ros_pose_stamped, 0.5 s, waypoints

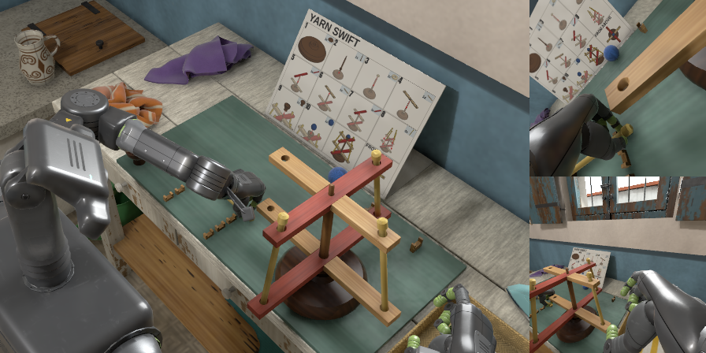R 384 -387 325, 13 70 -71, 94 14 31, 33, tips 15 13 110, 15 80 110, 7 43 74, -10 40 66, -21 39 60. L 502 127 31, 1 14 -99, -100 2 -1, 0, tips 15 -36 124, 16 -57 126, 6 -44 68, -9 -40 60, -21 -39 54. Base. Camera -108 -576 1119, 48 50 -72, 73 -69 0
right_pose: {position: {x: 0.3842, y: -0.3870, z: 0.3246}, orientation: {x: -0.560, y: -0.735, z: -0.342, w: 0.172}}
right_gripper: {position: 0.0334}
right_thumb: {thumb_x: 0.0153, thumb_y: 0.0134, thumb_z: 0.1095}
right_index: {index_x: 0.0152, index_y: 0.0802, index_z: 0.1103}
right_middle: {middle_x: 0.0066, middle_y: 0.0432, middle_z: 0.0741}
right_ring: {ring_x: -0.0098, ring_y: 0.0403, ring_z: 0.0661}
right_little: {little_x: -0.0214, little_y: 0.0393, little_z: 0.0599}
left_pose: {position: {x: 0.5018, y: 0.1270, z: 0.0312}, orientation: {x: -0.698, y: 0.712, z: 0.047, w: 0.053}}
left_gripper: {position: 0.0000}
left_thumb: {thumb_x: 0.0149, thumb_y: -0.0356, thumb_z: 0.1245}
left_index: {index_x: 0.0158, index_y: -0.0569, index_z: 0.1258}
left_middle: {middle_x: 0.0064, middle_y: -0.0440, middle_z: 0.0684}
left_ring: {ring_x: -0.0095, ring_y: -0.0402, ring_z: 0.0603}
left_little: {little_x: -0.0205, little_y: -0.0391, little_z: 0.0544}
base: {forward: 0.0000, left: 0.0000, turn_left: 0.000}

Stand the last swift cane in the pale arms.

right_pose: {position: {x: 0.3843, y: -0.3869, z: 0.3246}, orientation: {x: -0.560, y: -0.735, z: -0.342, w: 0.172}}
right_gripper: {position: 0.0335}
right_thumb: {thumb_x: 0.0147, thumb_y: 0.0126, thumb_z: 0.1099}
right_index: {index_x: 0.0159, index_y: 0.0806, index_z: 0.1107}
right_middle: {middle_x: 0.0066, middle_y: 0.0440, middle_z: 0.0734}
right_ring: {ring_x: -0.0097, ring_y: 0.0399, ring_z: 0.0655}
right_little: {little_x: -0.0212, little_y: 0.0394, little_z: 0.0600}
left_pose: {position: {x: 0.5020, y: 0.1337, z: 0.0646}, orientation: {x: -0.700, y: 0.714, z: -0.001, w: -0.002}}
left_thumb: {thumb_x: 0.0168, thumb_y: -0.0498, thumb_z: 0.1200}
left_index: {index_x: 0.0180, index_y: -0.0420, index_z: 0.1204}
left_middle: {middle_x: 0.0064, middle_y: -0.0441, middle_z: 0.0642}
left_ring: {ring_x: -0.0099, ring_y: -0.0413, ring_z: 0.0566}
left_little: {little_x: -0.0206, little_y: -0.0402, little_z: 0.0521}
base: {forward: -0.0001, left: -0.0001, turn_left: 0.000}
